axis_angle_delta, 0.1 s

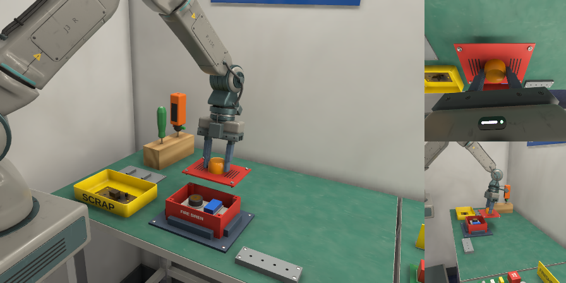R 486 -270 116, -20 1 -98, -2 -100 0, 46. Base. Camera -272 -551 486, 87 34 -35, 38 -93 4

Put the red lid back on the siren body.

position: -4.0 -0.3 0.0; rotation: 0.23 0.97 -0.01 0.2; gripper: 3.6
base: 0.0 0.0 0.0
